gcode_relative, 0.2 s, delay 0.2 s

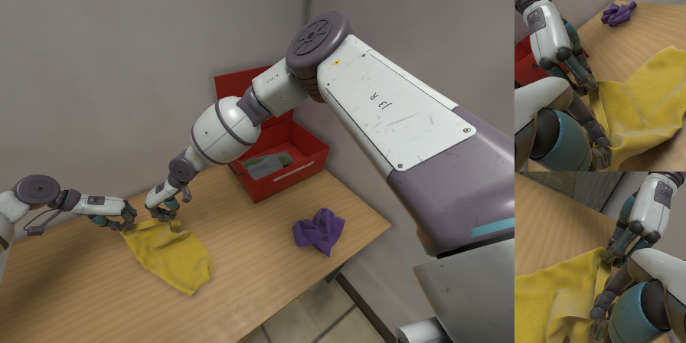R 571 213 919, 0 1 -100, 8 100 1, 0, tips 22 52 151, 31 70 154, 6 66 152. L 561 365 918, 0 0 -100, -21 98 0, 0, tips 22 -51 152, 29 -70 154, 6 -63 152. Base. Head -12 45. Camera 115 -17 1545, 69 -15 -71, -21 -98 0

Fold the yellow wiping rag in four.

T1 G91 G1 X-7.1 Y-7.2 Z5.7 A-0.1 B0.2 C-4.0 S0.0
T2 G91 G1 X2.7 Y-6.9 Z4.9 A-0.1 B-0.1 C-2.1 S0.0
